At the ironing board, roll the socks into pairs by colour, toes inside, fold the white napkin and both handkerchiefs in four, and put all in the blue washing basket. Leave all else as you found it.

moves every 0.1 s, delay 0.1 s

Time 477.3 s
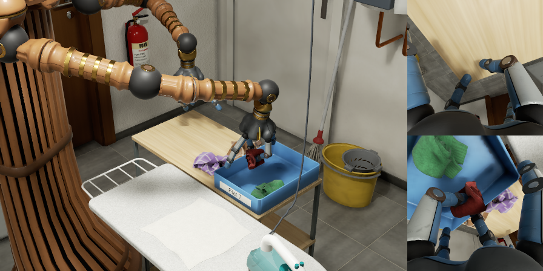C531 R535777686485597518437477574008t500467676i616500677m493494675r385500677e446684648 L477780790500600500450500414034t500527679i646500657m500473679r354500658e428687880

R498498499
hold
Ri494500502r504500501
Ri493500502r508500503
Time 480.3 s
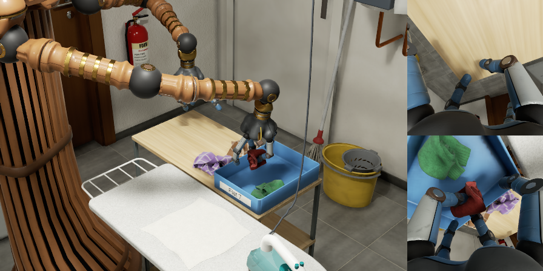C531 R537777685486598516436479574008t500467676i577500679m493494675r422500679e446684650 L477780790500600500450500414034t500527679i646500657m500473679r354500658e428687880

R501499497499500498500
R499498497499500499500
hold
hold
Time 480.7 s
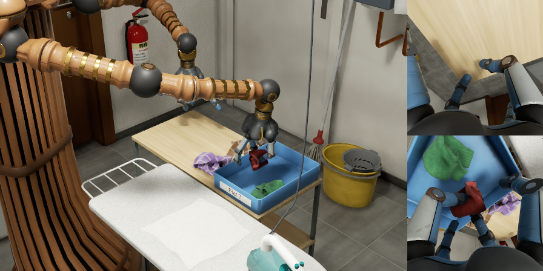C531 R538777684488598515436481575008t500467676i577500679m493494675r423500679e446684650 L477780790500600500450500414034t500527679i646500657m500473679r354500658e428687880

hold
R497500500
R497502499e502503511 Le502502499
R497506499e502507511 L499498499e503504500
R498510499e502512510 Le503506501
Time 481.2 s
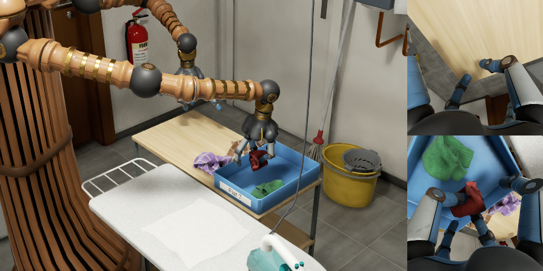C531 R537778684488598514436481575008t500467676i577500679m493494675r423500679e446685651 L477780790500600500450500414034t500527679i646500657m500473679r354500658e428688880

R498513500e501516509 Le503507501
R498514500e501518509 Le503508501
R497516500e501519509 Le503508501
R497517499e501519509 Le503508501
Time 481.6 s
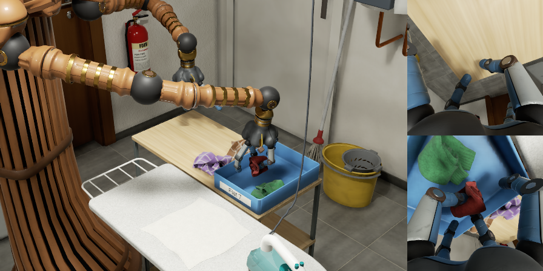C531 R538786684488598515436481575008t500467676i577500679m493494675r423500679e446692651 L477780790500600500450500414034t500527679i646500657m500473679r354500658e428691881

R497517499e501518509 Le503508501
R497516500e501518509 Le503508501
R497514500e501517509 Le503508501
R497511500e502515508 L498500500e503508500
